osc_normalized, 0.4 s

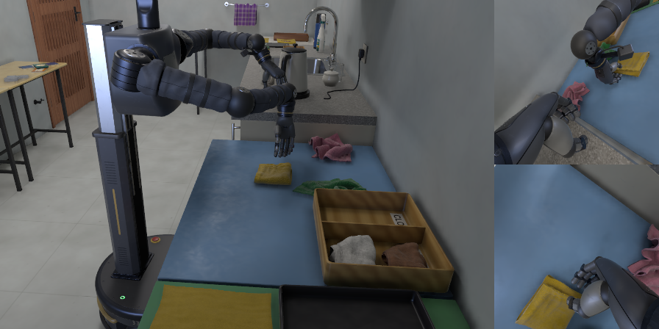R 493 47 64, -6 -75 -66, 7 65 -76, 23, tips 14 27 124, 21 66 125, 4 66 126, -13 66 122, -28 68 109. L 448 301 212, -1 0 -100, -86 51 1, 36, tips 14 -21 124, 21 -72 125, 4 -72 125, -13 -73 122, -28 -75 109. Base. Camera 558 -1333 670, -11 89 -43, 99 14 2

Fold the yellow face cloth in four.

[-0.022, -0.018, 0.200, 0.306, -0.065, -0.286, 0.35, 0.005, -0.024, 0.000, 0.000, 0.024, 0.000, 0.000, 0.024, 0.000, 0.000, 0.024, 0.000, 0.000, 0.030, 0.000, 0.000, 0.000, 0.000, 0.000, 0.000, 0.000, 0.24, 0.000, 0.000, 0.000, 0.000, 0.000, 0.000, 0.000, 0.000, 0.000, 0.000, 0.000, 0.000, 0.000, 0.000, 0.000, 0.000, 0.000, 0.000]
